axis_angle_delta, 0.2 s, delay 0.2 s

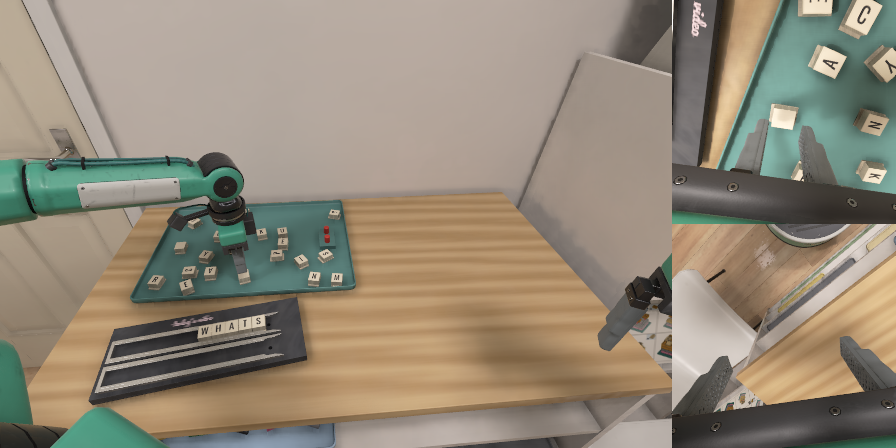R 454 -211 231, 0 0 -100, 0 100 0, 110. L 508 441 59, 0 0 -100, 72 70 0, 32. Base. Head 25 38. Camera 133 37 555, 72 33 -61, 42 -91 0

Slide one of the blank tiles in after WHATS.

right position: 0.0 0.0 0.0
left position: 0.0 0.0 -3.3
base: 0.0 0.0 0.0
head: -0.1 0.0
